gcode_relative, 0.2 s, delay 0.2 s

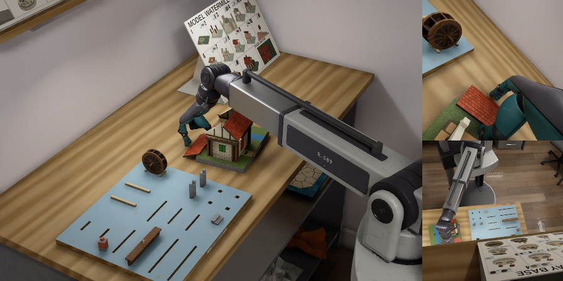R 626 -407 875, -26 4 -96, 95 -16 -26, 62, tips 15 9 122, 24 85 123, 6 86 123, -9 31 78, -18 32 70. Base. Camera 192 1135 1954, 21 -80 -56, -97 -24 -2

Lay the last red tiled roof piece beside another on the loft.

G91 G1 X0.3 Y0.1 Z-0.6 A0.0 B0.0 C0.0 S61.9
M100 (thumb) -0.1 1.4 0.1
M100 (index) 0.0 0.9 0.2
M100 (middle) -0.1 -1.5 0.2
